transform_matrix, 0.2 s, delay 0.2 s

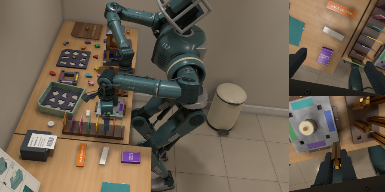R 308 33 129, -1 -1 -100, -18 -98 1, 15. L 427 385 258, 0 0 -100, 0 -100 0, 110. Base. Camera 509 1291 1223, -19 -72 -67, -98 15 12
right matrix: 0.984 -0.180 -0.008 0.308 -0.180 -0.984 -0.012 0.033 -0.005 0.013 -1.000 0.129; gripper: 0.015
left matrix: 1.000 0.000 0.000 0.427 0.000 -1.000 0.001 0.385 0.000 -0.001 -1.000 0.258; gripper: 0.110
base: 0.000 0.000 0.000

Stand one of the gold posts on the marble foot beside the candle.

right matrix: 0.984 -0.180 -0.003 0.338 -0.180 -0.984 -0.006 0.120 -0.002 0.006 -1.000 0.117; gripper: 0.000
left matrix: 1.000 0.001 0.000 0.426 0.001 -1.000 0.000 0.385 0.000 0.000 -1.000 0.258
